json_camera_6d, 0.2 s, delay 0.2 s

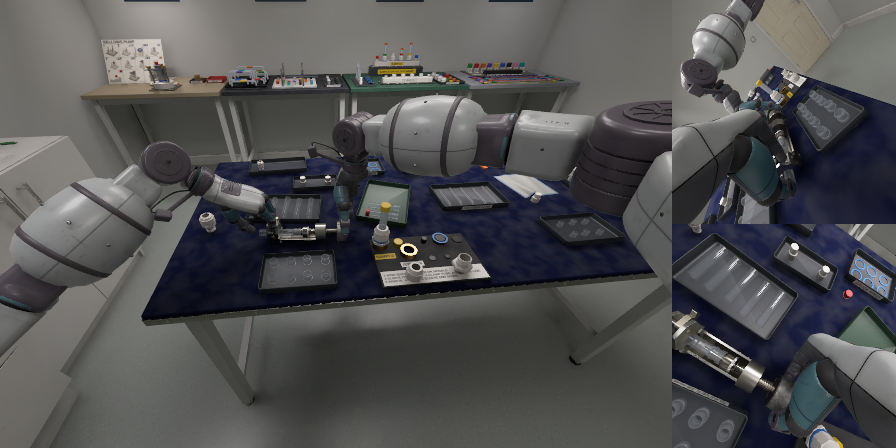R 23 13 714, 0 100 5, 0 -5 100, 30, tips 22 21 153, 22 88 154, 9 54 82. L -197 9 680, 12 55 83, -99 12 6, 17, tips 21 -32 153, 23 -84 155, 9 -55 93. Base. Head -1 40. Camera 505, 0 -76 -64
{"right": {"position": [0.023, 0.013, 0.714], "rotation": [-1.000, 0.001, -0.002, -0.002, -0.052, 0.999], "gripper": 0.030, "thumb": [0.022, 0.021, 0.153], "index": [0.022, 0.088, 0.154], "middle": [0.009, 0.054, 0.082]}, "left": {"position": [-0.197, 0.009, 0.680], "rotation": [0.068, 0.826, -0.560, -0.991, 0.121, 0.058], "gripper": 0.017, "thumb": [0.021, -0.032, 0.153], "index": [0.023, -0.084, 0.155], "middle": [0.009, -0.055, 0.093]}, "base": [0.000, 0.000, 0.000], "head": [-0.023, 0.703]}

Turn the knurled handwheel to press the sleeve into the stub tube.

{"right": {"position": [0.023, 0.007, 0.714], "rotation": [-1.000, 0.001, -0.002, -0.002, 0.079, 0.997], "gripper": 0.015, "thumb": [0.024, 0.054, 0.145], "index": [0.027, 0.057, 0.144], "middle": [0.009, 0.056, 0.078]}, "left": {"position": [-0.197, 0.025, 0.694], "rotation": [0.053, 0.817, -0.574, -0.995, 0.089, 0.036], "gripper": 0.018, "thumb": [0.021, -0.031, 0.153], "index": [0.023, -0.087, 0.155], "middle": [0.009, -0.055, 0.093]}, "base": [0.000, 0.000, 0.000], "head": [-0.026, 0.704]}
